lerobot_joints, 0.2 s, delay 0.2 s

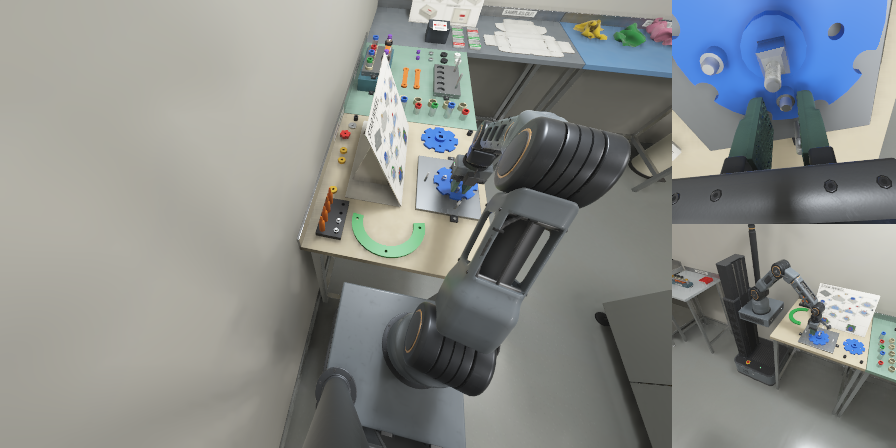R joints 12 37 91 -2 53 -8, 551 -110 61, -1 -2 -100, -4 -100 2, 24. Torso joints 480. Base. Head 12 60. Camera 5 180 641, 49 10 -87, 21 -98 0
{"j1.pos": 12.1, "j2.pos": 36.5, "j3.pos": 90.9, "j4.pos": -1.8, "j5.pos": 53.1, "j6.pos": -8.4, "grip.pos": 25, "t1.pos": 480.2, "forward.pos": 0.0, "left.pos": 0.0, "turn_left.pos": 0.0, "pan.pos": 12.0, "tilt.pos": 60.1}

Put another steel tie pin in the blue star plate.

{"j1.pos": 4.8, "j2.pos": 22.1, "j3.pos": 107.3, "j4.pos": -6.1, "j5.pos": 49.3, "j6.pos": 10.6, "grip.pos": 33, "t1.pos": 480.2, "forward.pos": 0.1, "left.pos": 0.0, "turn_left.pos": 0.0, "pan.pos": 12.0, "tilt.pos": 60.1}
